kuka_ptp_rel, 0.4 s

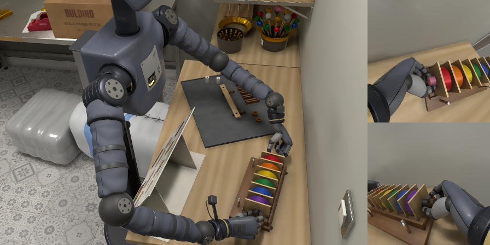R joints 42 54 -87 79 -130 -23 -112, 555 -211 67, 20 80 -56, 96 -6 26, 11, tips 14 28 124, 15 66 125, 6 43 72, -10 40 64, -21 39 58. L joints 37 28 -49 74 71 -50 40, 572 65 67, -30 -71 -64, -93 5 37, 12, tips 16 -27 124, 16 -64 125, 7 -44 74, -10 -40 65, -21 -39 59. Torso joints 845. Base. Camera 595 -914 1170, -27 67 -69, 94 33 -4

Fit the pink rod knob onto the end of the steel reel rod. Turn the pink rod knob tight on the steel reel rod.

R: PTP_REL {A1 17.35, A2 -0.37, A3 -19.52, A4 0.78, A5 -6.14, A6 6.51, A7 24.96}
R: GRIP(0.0)
R: SET_thumb({thumb_x 1.6, thumb_y 3.5, thumb_z -0.8})
R: SET_index({index_x 0.5, index_y -2.5, index_z -1.2})
R: SET_middle({middle_x 0.1, middle_y 0.3, middle_z -3.6})
R: SET_ring({ring_x 0.0, ring_y -0.4, ring_z -2.4})
R: SET_little({little_x 0.5, little_y 0.2, little_z -2.3})
L: PTP_REL {A1 -11.72, A2 4.17, A3 -1.13, A4 8.04, A5 -4.56, A6 35.34, A7 -18.37}
L: GRIP(0.0)
L: SET_thumb({thumb_x 1.1, thumb_y -11.9, thumb_z -4.4})
L: SET_index({index_x 2.6, index_y 11.2, index_z -4.6})
L: SET_middle({middle_x 0.1, middle_y -0.2, middle_z -2.5})
L: SET_ring({ring_x 0.0, ring_y 0.5, ring_z -2.6})
L: SET_little({little_x 0.6, little_y -0.1, little_z -2.4})
